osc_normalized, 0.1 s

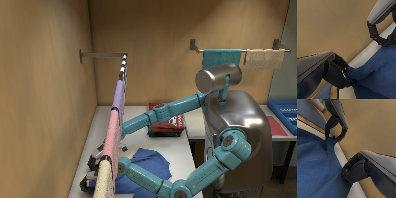R 745 43 22, 26 15 -95, 70 65 30, 0, tips 16 42 123, 21 54 125, 4 52 124. L 737 199 34, 31 1 -95, -95 -2 -31, 28, tips 15 -25 124, 21 -68 125, 4 -68 125. Base. Camera 453 1142 986, 1 -89 -45, -100 -1 0

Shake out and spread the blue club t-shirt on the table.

[0.000, 0.000, 0.000, 0.000, 0.000, 0.000, 1.00, 0.000, 0.000, 0.000, 0.000, 0.000, 0.000, 0.000, 0.000, 0.000, 0.024, 0.012, 0.005, 0.000, 0.000, 0.000, 0.41, 0.000, 0.000, 0.000, 0.000, 0.000, 0.000, 0.000, 0.000, 0.000, 0.000, 0.000, 0.000]
